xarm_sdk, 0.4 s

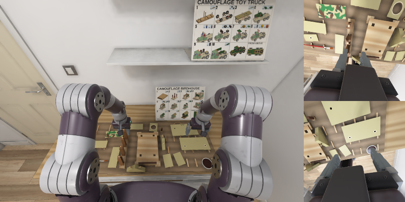R 422 -257 221, 0 0 -100, 0 -100 0, 94. L 421 178 218, 0 0 -100, 0 -100 0, 40. Base. Camera 29 5 861, 72 1 -69, 2 -100 0
right.set_servo_cartesian([422.2, -257.0, 220.5, 179.8, 0.0, 0.0])
right.set_gripper_position(850)
left.set_servo_cartesian([421.2, 177.8, 218.3, 179.8, 0.0, 0.0])
left.set_gripper_position(359)
base.move(0.0, 0.0, 0.0)

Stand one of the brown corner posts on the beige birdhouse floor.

right.set_servo_cartesian([420.5, -257.8, 220.9, 179.8, -0.1, 0.0])
left.set_servo_cartesian([419.6, 177.0, 219.2, 179.8, -0.1, 0.0])
base.move(17.9, 25.4, 1.9)
